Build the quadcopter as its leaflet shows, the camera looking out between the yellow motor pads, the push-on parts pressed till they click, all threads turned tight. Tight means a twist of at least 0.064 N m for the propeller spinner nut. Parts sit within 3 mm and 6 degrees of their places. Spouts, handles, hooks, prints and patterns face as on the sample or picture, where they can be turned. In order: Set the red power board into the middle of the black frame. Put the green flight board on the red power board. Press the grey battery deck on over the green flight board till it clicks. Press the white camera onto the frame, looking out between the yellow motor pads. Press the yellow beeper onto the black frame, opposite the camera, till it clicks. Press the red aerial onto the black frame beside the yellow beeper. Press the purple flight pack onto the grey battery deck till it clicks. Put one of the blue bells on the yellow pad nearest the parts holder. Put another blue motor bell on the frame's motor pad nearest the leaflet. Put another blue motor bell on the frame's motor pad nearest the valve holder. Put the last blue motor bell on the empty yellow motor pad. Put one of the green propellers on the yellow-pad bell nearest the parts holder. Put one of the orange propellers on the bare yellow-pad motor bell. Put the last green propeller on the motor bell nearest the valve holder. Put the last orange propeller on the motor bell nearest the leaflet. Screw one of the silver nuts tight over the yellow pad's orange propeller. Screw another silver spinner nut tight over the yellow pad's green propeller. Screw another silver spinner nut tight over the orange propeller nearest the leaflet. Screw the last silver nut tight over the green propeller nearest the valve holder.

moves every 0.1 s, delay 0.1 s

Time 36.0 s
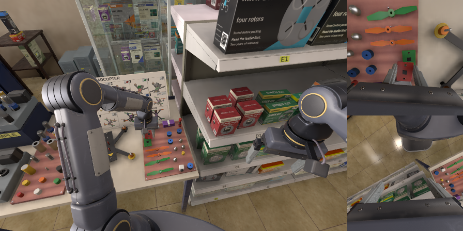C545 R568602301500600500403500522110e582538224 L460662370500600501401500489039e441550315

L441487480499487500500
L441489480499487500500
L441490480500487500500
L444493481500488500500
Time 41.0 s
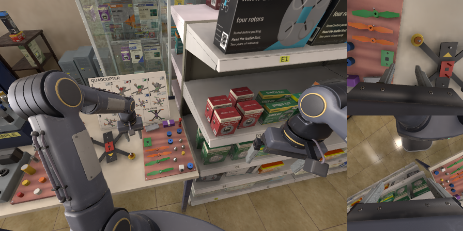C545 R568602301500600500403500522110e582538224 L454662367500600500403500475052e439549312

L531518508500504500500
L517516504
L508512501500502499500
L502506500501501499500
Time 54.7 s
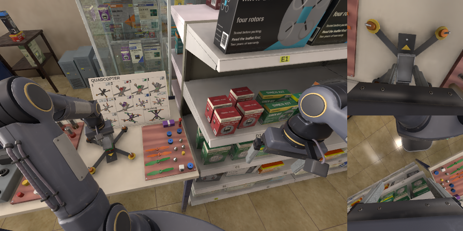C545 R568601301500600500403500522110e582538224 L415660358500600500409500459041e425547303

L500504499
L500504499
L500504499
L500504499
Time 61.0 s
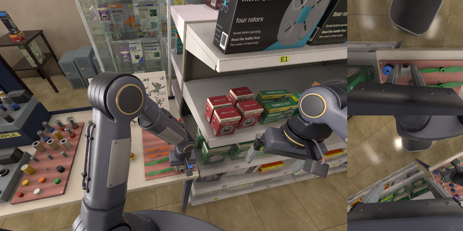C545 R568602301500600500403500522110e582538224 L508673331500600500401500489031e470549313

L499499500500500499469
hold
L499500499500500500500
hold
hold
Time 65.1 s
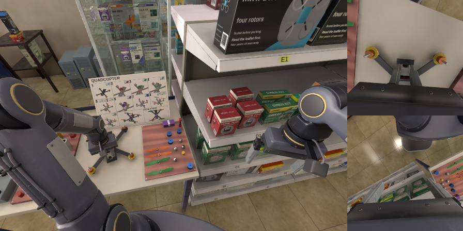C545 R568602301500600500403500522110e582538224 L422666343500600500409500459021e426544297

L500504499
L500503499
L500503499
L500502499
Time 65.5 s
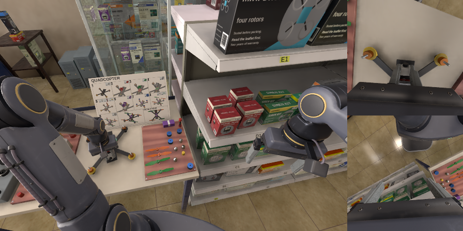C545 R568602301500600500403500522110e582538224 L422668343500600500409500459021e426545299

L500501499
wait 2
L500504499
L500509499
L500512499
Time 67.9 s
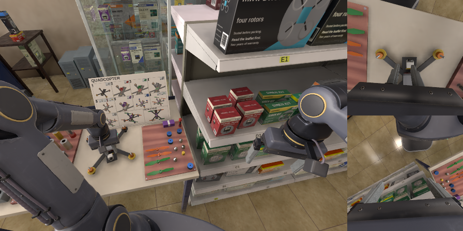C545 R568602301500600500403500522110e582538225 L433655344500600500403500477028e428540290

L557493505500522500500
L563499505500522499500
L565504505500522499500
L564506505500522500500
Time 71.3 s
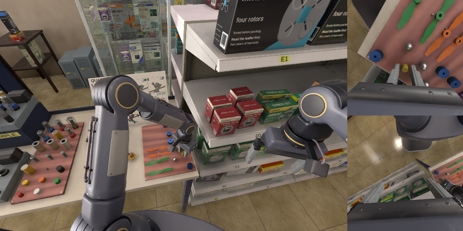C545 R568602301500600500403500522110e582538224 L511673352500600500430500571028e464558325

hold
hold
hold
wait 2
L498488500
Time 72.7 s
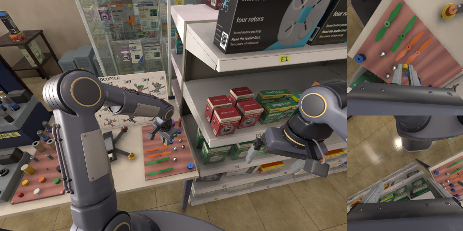C545 R568601301500600500403500522110e582538224 L482659359501600500423500564015e441549314

L437498517500494501500
L438498516500495500500
L438498516500495500500
L438498516500494501500
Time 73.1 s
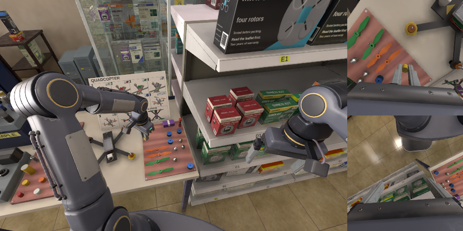C545 R568601301500600500403500522110e582538224 L456658367501600500418501557015e431550311

L438498516500494501500
L437498516500494500500
L437499516500494500500
L441502515501495500500e480515505
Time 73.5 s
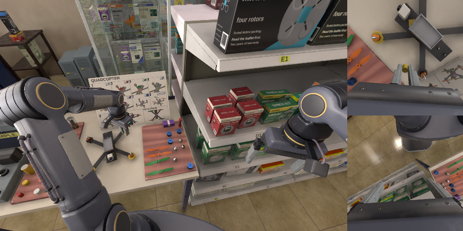C545 R568601301500600500403500522110e582538224 L430658374501600500413501550015e423554311

L445504514501496501500e480517507
L456508511500497501500
L469512508500498500500
L482513504
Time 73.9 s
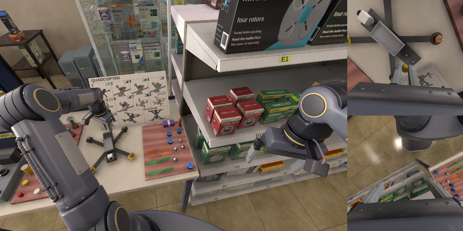C545 R568601301500600500403500522110e582538224 L407662380501600499411501545015e416561314

L494510501501499501500
L500505500
hold
hold
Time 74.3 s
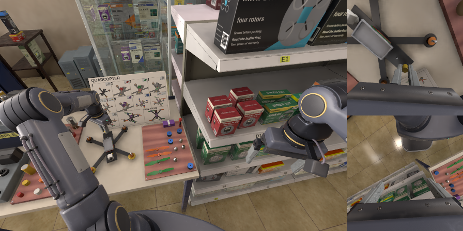C545 R568602301500600500403500522110e582538224 L405665380500600500410500544015e415563316

L500499499
hold
L501501499
L501503499
L501504499
L500504499
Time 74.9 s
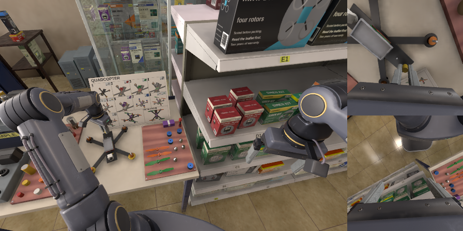C545 R568601301500600500403500522110e582538224 L406666380500600500410500544015e415563316

L500503498
L500503498
L500503499
L500503499
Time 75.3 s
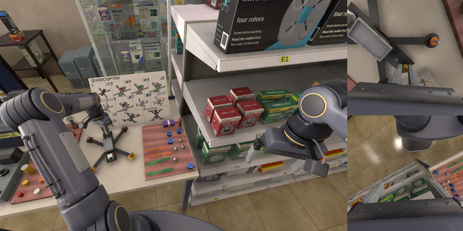C545 R568602301500600500403500522110e582538224 L405668380500600500410500544015e415564317

hold
L500500499
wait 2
L500504499
L501508499
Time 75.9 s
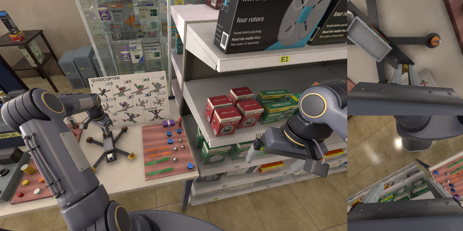C545 R568602301500600500403500522110e582538224 L405668380500600500410500544015e415564317

L500512499
L500514499
L500514499
hold
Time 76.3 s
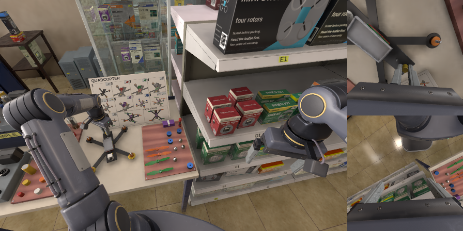C545 R568602302500600500403500522110e582538225 L405669381499600501410499544015e414565318

hold
L500507499
L500501499499500499510
L500499499
hold
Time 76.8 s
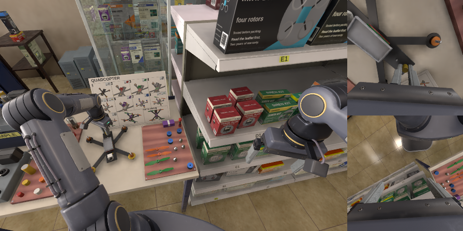C545 R568602301500600500403500522110e582538224 L406669380500600500410500544015e415564317

hold
hold
hold
hold
hold
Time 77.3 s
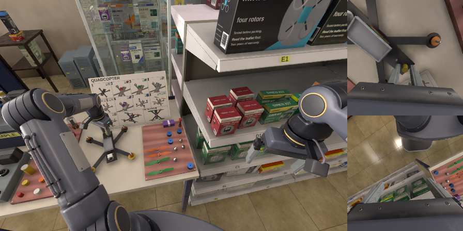C545 R568601301500600500403500522110e582538224 L406669380500600500410500544025e415564317

hold
hold
L501499499
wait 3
L504488499500501500500
L509476500501503500505
L523470503502510500500
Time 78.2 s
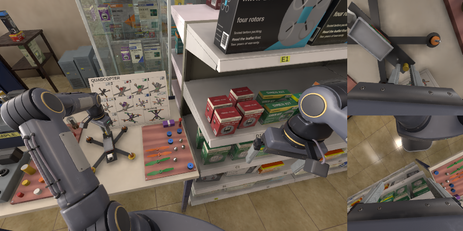C545 R568601301500600500403500522110e583538224 L407664381500600501411500546025e416562315

L538474506502517499500
L554479510502522498500
L562485510502522498500
L568490511502523498500
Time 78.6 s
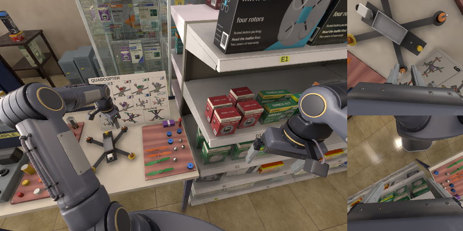C545 R568601301500600500403500522110e582538224 L428655384503600503427500569030e421558315

L568493511502523498500
L568495511502523497500
L566495511502522497500
L566496511501522497500
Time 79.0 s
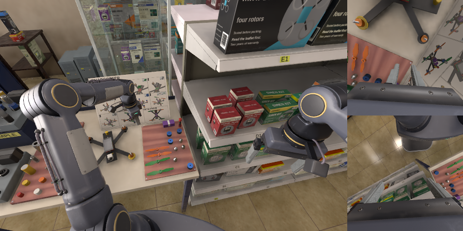C545 R568601301500600500403500522110e582538224 L456653390507600504454500589030e429559321

L569496511501523497500
L568496510501523497500
L566496510501522497500
L566497510501522497500
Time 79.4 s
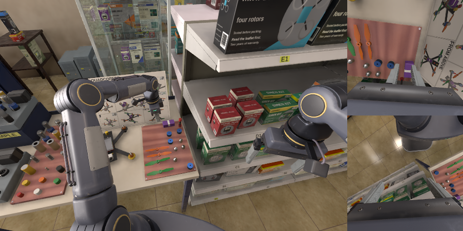C545 R568601301500600500403500522110e582538224 L488651395513599501490500599030e441566330

L562500509501521497500
L550505507500519497500
L538508505500516497500
L524510503500511498500
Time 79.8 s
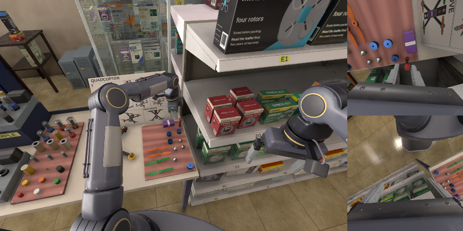C545 R568602301500600500403500522110e582538224 L507653398516599497514501599030e453575338

L511509501501506499500
L503505500501503499500
hold
hold
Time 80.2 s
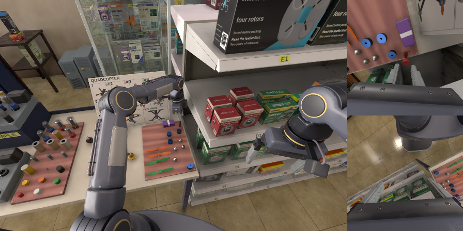C545 R568602301500600500403500522110e582538224 L510656399517598497520500598030e455578339

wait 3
L499500499
hold
L499499499
hold
hold
L500508500
L500518502
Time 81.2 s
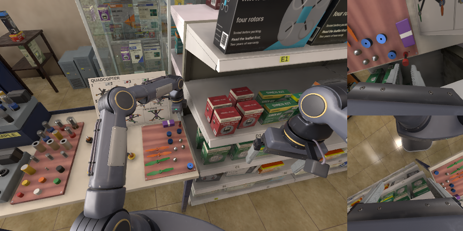C545 R568602301500600500403500522110e582538224 L510657399517598497520499598030e455578339

L499527502
L499530500
L499526499
L500520499500500500500
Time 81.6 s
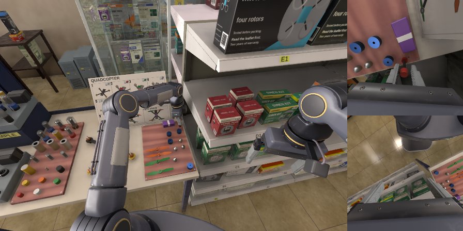C545 R568602301500600500403500522110e582538224 L509670399517598497520500598030e456584342

L500513499e499511504
L500508499
hold
hold
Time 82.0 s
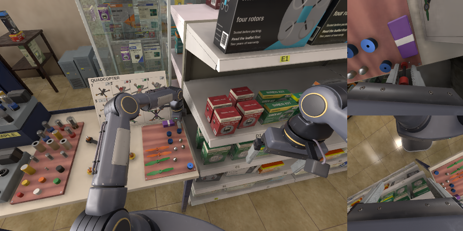C545 R568601301500600500403500522110e582538224 L510673399517598497520500598030e456587343

L499499499500500500470
hold
hold
hold
hold
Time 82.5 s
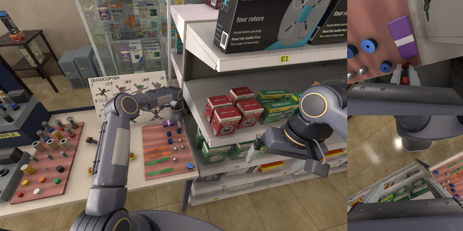C545 R568601301500600500403500522110e582538224 L509673399517598496520500598017e456587343

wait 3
L499489499500499500500
L496477498500497500500
L487470496500489500500
L475471493500479500500
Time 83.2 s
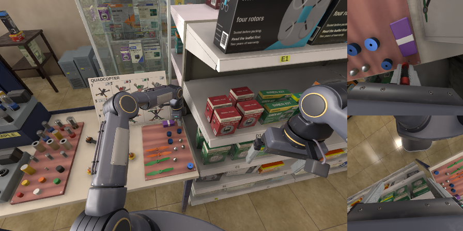C546 R568601301500600500403500522110e582538224 L507666399517598498513500599017e453581340

L460475490500472500500
L449481488500470500500
L442489486500469500500
L439494485500468500500
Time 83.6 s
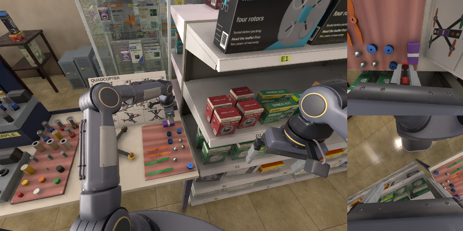C545 R568601301500600500403500522110e582538224 L491658395517598505476499597017e440566330

L439498484499469500500
L438499485499469500500
L438499485500469500500
L437499484500468500500
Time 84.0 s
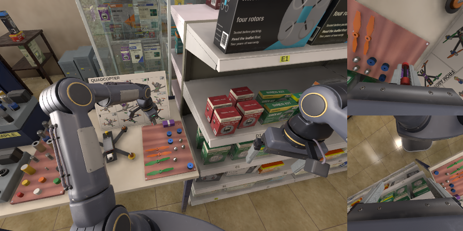C545 R568601301500600500403500522110e582538224 L465657389513598511435500576017e430557319

L437499484500468500500
L439499484500469500500
L439500484500470500500
L438501484500470501500
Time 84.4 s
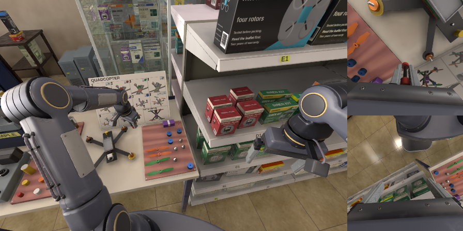C545 R568601301500600500403500522110e582538224 L435657382506598517406500534017e425552310

L441503484499472501500
L446505485499476500500
L457509488500482500500
L469512492500488501500
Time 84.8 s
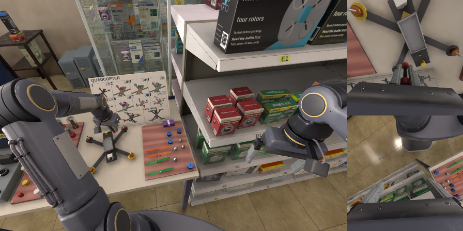C545 R568601301500600500403500522110e582538224 L415659376501599517400500501017e421551306

L484513495500494501500
L495510498
L499505498
L500501498
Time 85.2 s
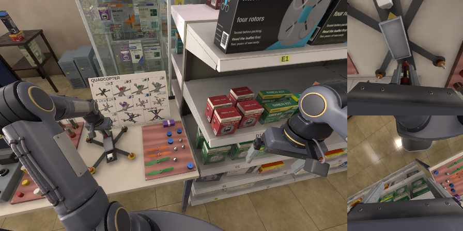C545 R568601301500600500403500522110e582538224 L409664375499599517400500493017e420553308

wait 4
L501499499
hold
hold
hold
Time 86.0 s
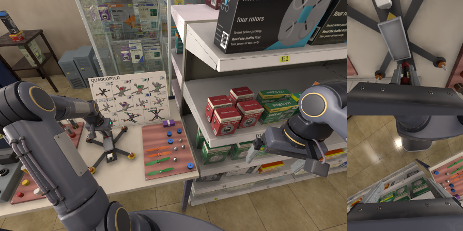C545 R568601301500600500403500522110e582538224 L409664375499599517400500494017e420553308

L501500500
L501503500
L500504499
L500504499
L500504499
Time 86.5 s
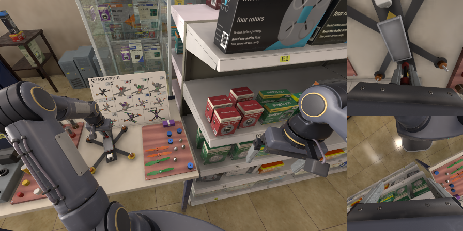C545 R568601301500600500403500522110e582538224 L409666375499599517400500494017e420554309

L500504499
L500503499
L500503499
L500502499
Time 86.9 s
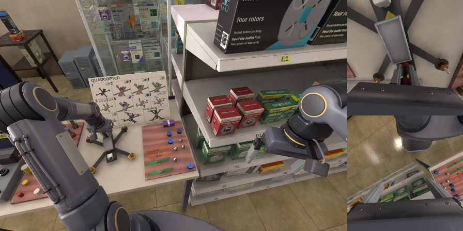C545 R568601301500600500403500522110e582538224 L409668375499599517400500494017e419555310

hold
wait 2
L501504499
L501508499
L501512499
